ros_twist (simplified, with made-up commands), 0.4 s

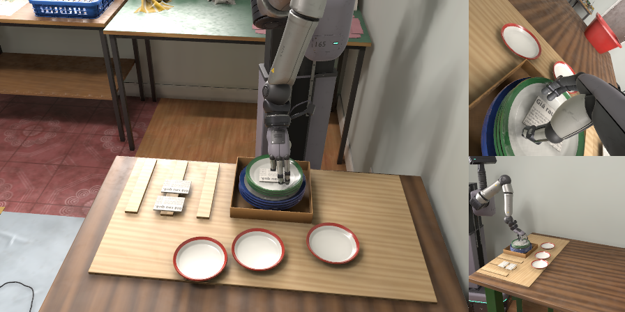R 429 -188 84, 3 11 -99, 97 -26 0, 54, tips 12 6 104, 20 73 105, 5 72 105, -8 34 54. Base. Camera 1228 -450 796, -77 13 -62, 16 99 1

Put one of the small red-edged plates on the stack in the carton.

twist: {linear: {x: -0.002, y: 0.000, z: 0.024}, angular: {x: 0.00, y: 0.00, z: 0.00}}
gripper: {position: 0.053}
thumb: {thumb_x: 0.000, thumb_y: 0.002, thumb_z: 0.000}
index: {index_x: 0.000, index_y: -0.004, index_z: 0.000}
middle: {middle_x: 0.000, middle_y: -0.003, middle_z: 0.000}
ring: {ring_x: 0.000, ring_y: 0.000, ring_z: 0.000}
cmd_vel: {linear: {x: 0.000, y: 0.000}, angular: {z: 0.000}}
